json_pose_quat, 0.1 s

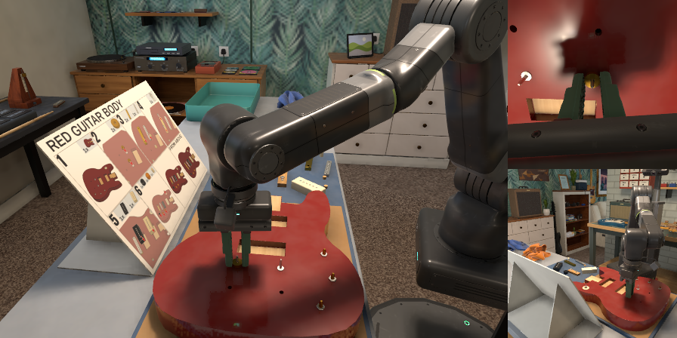R 500 436 73, 0 0 -100, 92 39 0, 16. Camera 307 824 471, 34 -82 -47, -92 -39 0
{"arm": {"position": [0.500, 0.436, 0.073], "rotation": [0.001, -0.550, -0.835, 0.002], "gripper": 0.016}}

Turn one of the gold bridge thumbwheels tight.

{"arm": {"position": [0.501, 0.436, 0.073], "rotation": [-0.002, -0.583, -0.813, 0.000], "gripper": 0.000}}
